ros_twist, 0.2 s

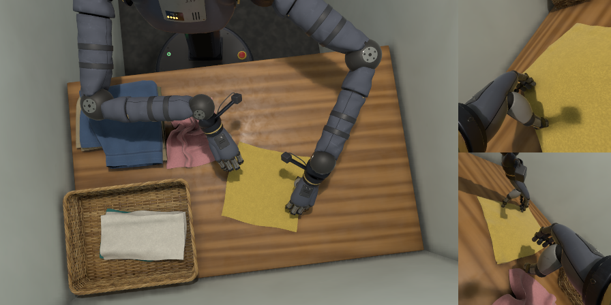R 505 144 95, 17 11 -98, 83 52 20, 55, tips 15 12 124, 21 82 125, 4 82 125, -13 83 122, -28 85 109. L 634 357 17, 3 -1 -100, -95 31 -3, 83, tips 15 5 124, 21 -93 125, 4 -93 125, -13 -94 122, -28 -94 108. Base. Camera 604 134 1169, -10 0 -100, -2 100 0

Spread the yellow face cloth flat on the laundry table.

right_twist: {linear: {x: 0.081, y: -0.033, z: 0.026}, angular: {x: -0.06, y: 0.16, z: -0.41}}
right_gripper: {position: 0.065}
right_thumb: {thumb_x: 0.001, thumb_y: -0.014, thumb_z: 0.000}
right_index: {index_x: 0.000, index_y: 0.015, index_z: 0.000}
right_middle: {middle_x: 0.000, middle_y: 0.012, middle_z: 0.000}
right_ring: {ring_x: 0.000, ring_y: 0.015, ring_z: 0.000}
right_little: {little_x: 0.000, little_y: 0.015, little_z: 0.000}
left_twist: {linear: {x: 0.000, y: 0.000, z: 0.011}, angular: {x: 0.00, y: 0.00, z: 0.00}}
left_gripper: {position: 0.085}
left_thumb: {thumb_x: -0.002, thumb_y: -0.006, thumb_z: 0.004}
left_index: {index_x: 0.000, index_y: -0.005, index_z: 0.000}
left_middle: {middle_x: 0.000, middle_y: 0.000, middle_z: 0.000}
left_ring: {ring_x: 0.000, ring_y: -0.005, ring_z: -0.001}
left_little: {little_x: 0.000, little_y: 0.000, little_z: 0.000}
cmd_vel: {linear: {x: 0.000, y: 0.000}, angular: {z: 0.00}}
